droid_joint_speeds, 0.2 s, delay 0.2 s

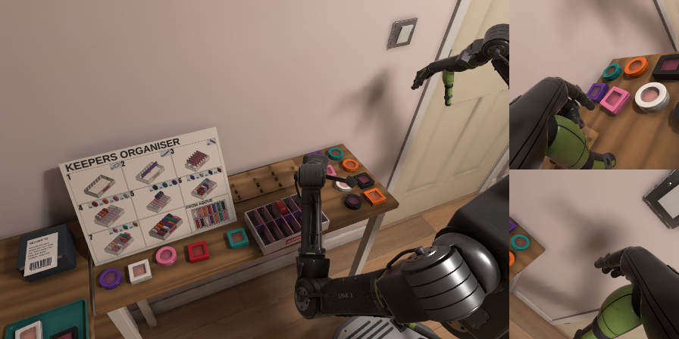R joints 72 65 -33 114 -107 102 -144, 450 -333 1077, 0 0 -100, 100 0 0, 96, tips 15 -12 123, 21 106 124, 4 106 125, -13 107 122, -28 104 102. L joints 29 15 -24 108 43 -73 -11, 508 30 859, 19 -24 -95, -63 71 -30, 43, tips 15 -7 125, 15 -87 126, 6 -44 74, -10 -41 66, -22 -39 59. Torso joints 354. Base. Camera -24 613 1621, 61 -39 -69, -54 -84 -1

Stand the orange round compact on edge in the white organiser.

[0.00, 0.00, 0.00, 0.00, 0.00, 0.00, 0.00, 0.00, 0.000, 0.000, 0.000, 0.000, 0.000, 0.000, 0.000, 0.000, 0.000, 0.000, 0.000, 0.000, 0.000, 0.000, 0.000, 0.10, -0.10, -0.38, -0.08, -0.26, 0.24, -0.39, 0.55, 0.000, 0.000, 0.000, 0.000, 0.000, 0.000, 0.000, 0.000, 0.000, 0.000, 0.000, 0.000, 0.000, 0.000, 0.000, 0.000, 0.000, 0.000, 0.00]
